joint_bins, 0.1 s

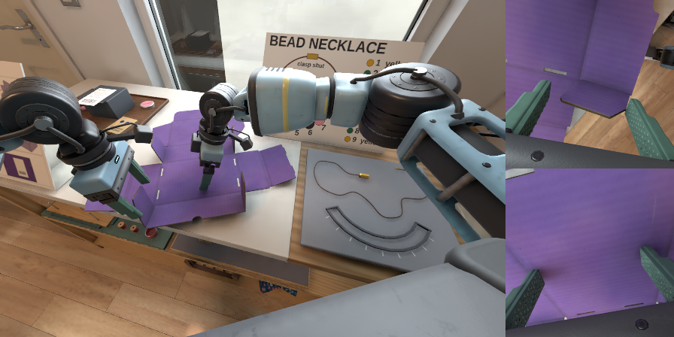R joints 126 12 -102 77 -74 61 -28, 566 46 838, 1 36 -93, -100 2 0, 103. L joints 135 45 -100 112 -78 80 -27, 475 177 891, -2 -12 -99, -100 2 2, 80. Torso joints 331. Base. Head -13 49. Camera 212 -17 1228, 64 -14 -76, -22 -98 0

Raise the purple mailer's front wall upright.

128 128 128 128 128 128 128 240 127 124 129 118 129 130 122 183 128 128 128 128 128 128
